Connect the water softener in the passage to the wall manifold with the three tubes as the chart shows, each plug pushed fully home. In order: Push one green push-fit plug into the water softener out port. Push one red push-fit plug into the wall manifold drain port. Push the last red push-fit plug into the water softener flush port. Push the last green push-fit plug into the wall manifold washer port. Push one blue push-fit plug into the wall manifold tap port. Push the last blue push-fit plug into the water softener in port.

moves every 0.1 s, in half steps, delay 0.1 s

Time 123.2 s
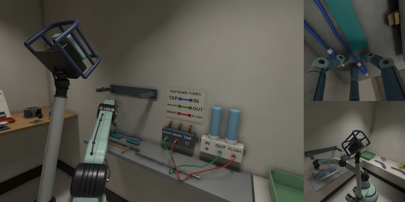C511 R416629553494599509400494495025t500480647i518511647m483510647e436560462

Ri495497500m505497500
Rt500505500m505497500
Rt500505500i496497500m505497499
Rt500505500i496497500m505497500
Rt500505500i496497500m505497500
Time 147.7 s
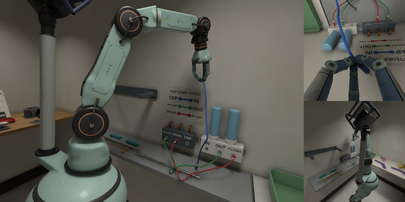C511 R566505449523595520460491591000t500493647i510504647m494502647e474457401

hold
hold
Ri479489486
hold
hold
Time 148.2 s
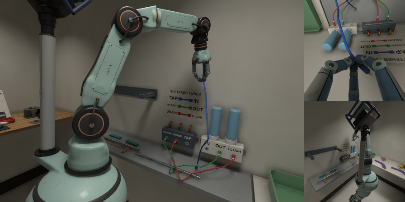C511 R566505449523595520460491591000t500493647i510504647m494502647e474457401

hold
hold
hold
hold
R499518498500502502500
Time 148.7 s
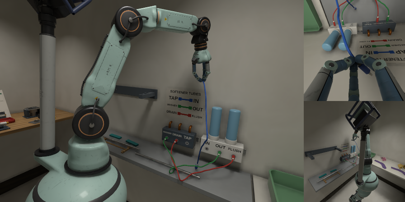C511 R566505449523595520460491591000t500493647i510504647m494502647e474457401

R499540498497502503500
R499562496495502503500
R500576494495504505500
R498592493492504506500t500517489i477488484m523488483
R498602493492504506500t500520487i473486480m527486479
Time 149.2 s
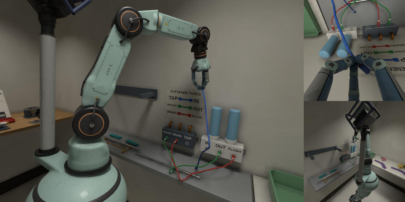C511 R566518448520597516462492592000t500493647i510504647m494502647e475457401

R496604493492506506500t500517489i477488484m523489483
R494604492492508506500t500520487i473486480m526486479
R489606495494512507500t500523485i470484477m530485475
R486604497496516507500t500526483i467483473m533483471
R484602498498520508500t500528479i465481468m535481466
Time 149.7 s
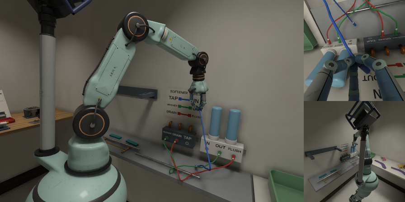C511 R564547446515599508469496595000t500494647i510504647m494502647e480460405

R482604499498522510500t500530477i462480464m537480462
R479602501498524510500
R477602502498526508500t500528480i464481468m536481466
R475602508498526508500t500529478i464481466m536480464
R474602514498528508500t500530477i463480464m537480462
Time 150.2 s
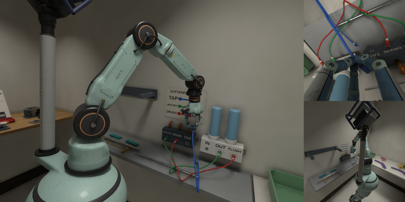C511 R559575445508600504491497600000t500494647i510504647m494502647e489466410

R473594518498530508500
R472588522499530506500
R474570520499526506500
R481550518501520504500
R488536514501514502500t500528479i464482468m535481465
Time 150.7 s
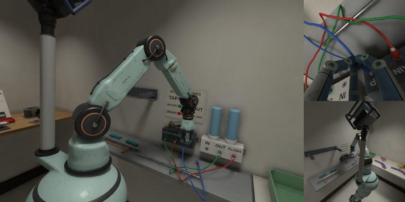C511 R551599450501600500517500599000t500494646i510504647m495502647e498476419

R490526508500510502500t500523485i470485477m530484475
R495512505t500517490i477489485m523488483
R498504501t500515491i479490486m521489485
hold
hold
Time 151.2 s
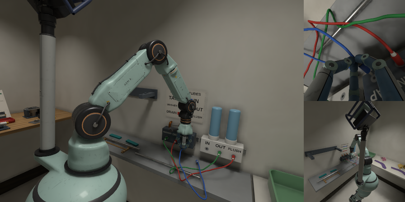C511 R549605452500600500525500597000t500494647i510504647m494502647e499479422

hold
hold
Ri478490486
hold
hold
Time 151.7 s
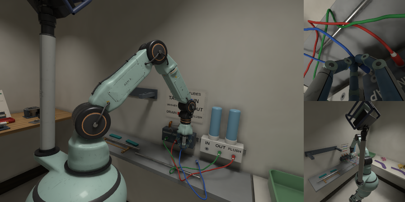C511 R549605452500600500525500597000t500494647i510504647m494502647e499479422

hold
hold
hold
hold
hold
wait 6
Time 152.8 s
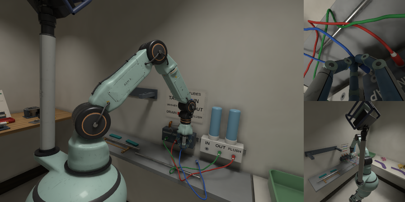C511 R549605452500600500525500597000t500494647i510504647m494502647e499479422

R505498505500502500500
R508498510
R508498510500502500500
R507498506
R503498503
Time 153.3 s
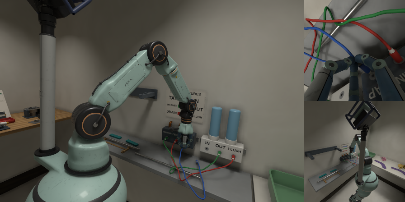C511 R551605454500600500526500597000t500494647i510504647m494502647e500480422

hold
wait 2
R502500500
R503500503
R503500505
R502500507
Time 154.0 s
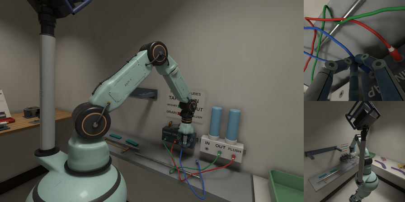C511 R551605455500600500526500596000t500494647i510504647m494502647e500480423

R502500507
R503500505
hold
hold
hold
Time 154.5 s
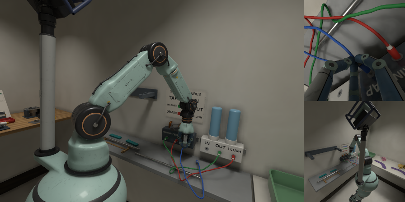C511 R552605456500600500526500596000t500494647i510504647m494502647e500481423

R503500505
R506500508
R509498513t500517489i476489484m523488483
R512498519t500520487i473487480m526486479
R513498522t500524485i470486477m530485476
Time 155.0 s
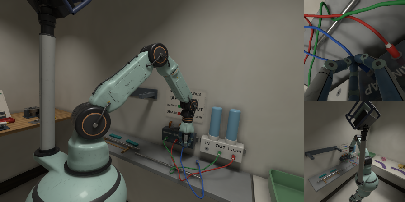C511 R553605457500600500526500596000t500493647i510503647m494501647e501481424

R513498522t500527482i467485473m532483471
R513498522t500530479i464484469m535483467
R515498522t500533476i462483465m537482463
R513500520
R513498520
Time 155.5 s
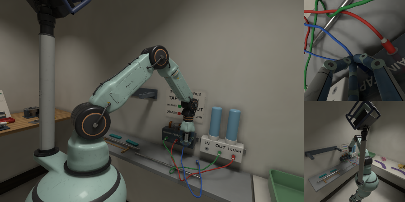C511 R554604460499600499526501597000t500491648i510500647m495499647e502484426

hold
R513498516
R507498506
R501498496
R496498491
